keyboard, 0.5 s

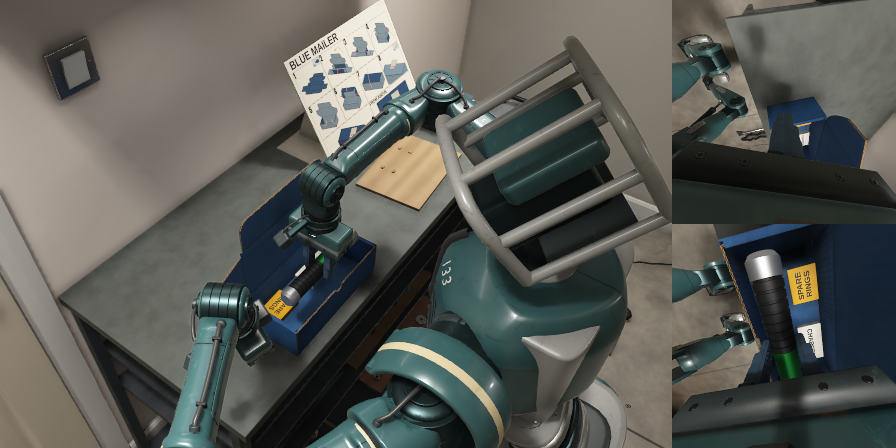R -23 869 760, -3 100 2, -82 -4 57, 32. L -129 849 580, 7 92 38, -57 -27 77, 0. Base. Camera 979, 1 70 71, 100 -1 0

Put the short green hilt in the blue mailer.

R> a3 f63 w2 x4
